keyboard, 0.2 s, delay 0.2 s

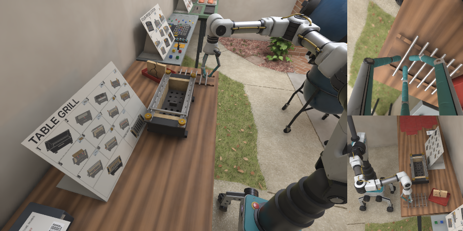R 216 563 931, 0 100 -1, -98 1 20, 26, tips 0 -19 200, 17 10 199, -16 10 199. Base. Camera 1462, 2 70 71, 100 -3 0

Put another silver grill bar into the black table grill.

> a1 f9 s1 e1
